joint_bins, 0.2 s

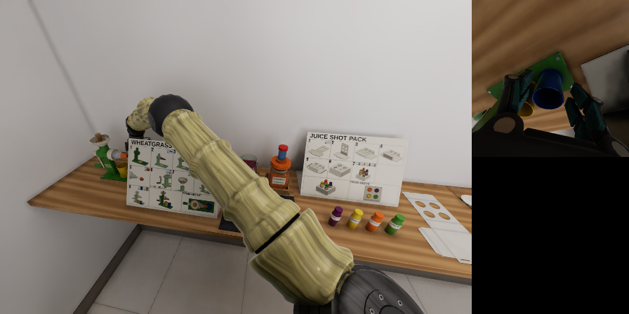R joints 110 -1 3 44 15 -65 -90, 1029 -127 71, 2 26 -97, -100 7 0, 70. Torso joints 649. Base. Head -39 34. Camera 119 -56 636, 64 -52 -56, -63 -78 0

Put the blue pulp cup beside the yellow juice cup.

129 128 128 129 128 128 128 159 128 128 128 128 128 128
